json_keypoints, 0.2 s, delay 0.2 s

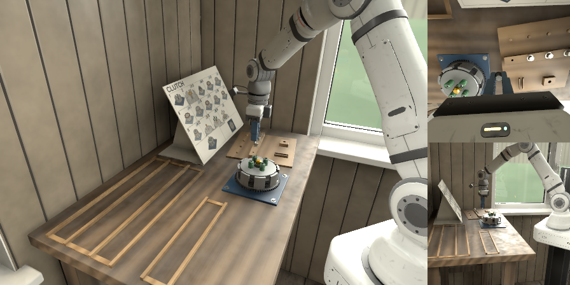R 106 -551 108, 0 -1 -100, -66 -75 1, 12. Base. Camera 540 220 507, -31 -84 -44, -94 34 1
{"arm": {"points": [106.1, -549.7, 228.1, 116.6, -538.5, 108.0, 95.1, -562.8, 108.2]}, "base": [0.0, 0.0, 0.000]}

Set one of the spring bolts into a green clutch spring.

{"arm": {"points": [123.5, -514.6, 252.4, 122.2, -505.1, 132.4, 124.9, -524.9, 132.5]}, "base": [-0.1, 0.0, 0.000]}
